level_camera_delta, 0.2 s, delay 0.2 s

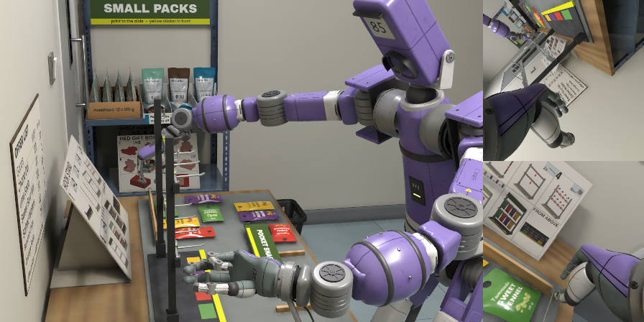R -277 668 1828, -4 100 -1, -98 -4 -20, 12, tips 15 28 124, 15 66 126, 7 44 74, -10 40 66. L -66 505 901, -93 -11 -35, 36 -11 -93, 40, tips 15 -19 125, 24 -74 125, 7 -74 125, -10 -40 66. Base. Camera 757, 1 31 95, 100 -2 0

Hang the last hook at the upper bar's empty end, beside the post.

R499503500501500500499t500500500i500500500m500500500r500501499 L500500500500500500501t499500500i500500500m500500500r500500500 B500500500
